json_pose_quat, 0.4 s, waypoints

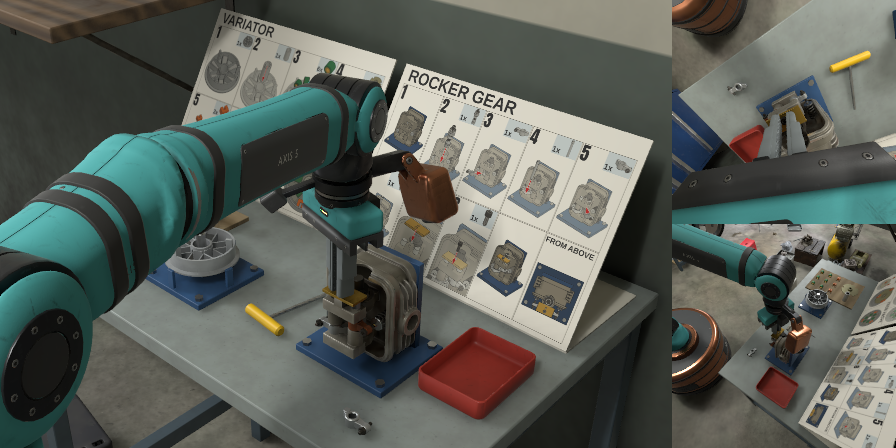R 732 175 136, -1 -1 -100, 32 95 -1, 9. Camera -2 -428 756, 67 56 -49, 64 -77 0
{"arm": {"position": [0.732, 0.175, 0.136], "rotation": [0.004, -0.164, -0.987, 0.003], "gripper": 0.009}}

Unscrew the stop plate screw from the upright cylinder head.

{"arm": {"position": [0.733, 0.175, 0.136], "rotation": [0.002, 0.376, -0.927, -0.001], "gripper": 0.000}}
